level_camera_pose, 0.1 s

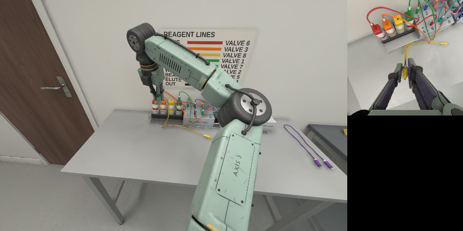R -71 275 524, 11 96 24, 89 2 -46, 13. Base. Head 6 36. Camera 1364, 0 58 81, 100 0 0
R482569381511596524589502454013 B500500500 E500500

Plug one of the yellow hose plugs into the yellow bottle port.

R485569385511595528599492488000 E500501
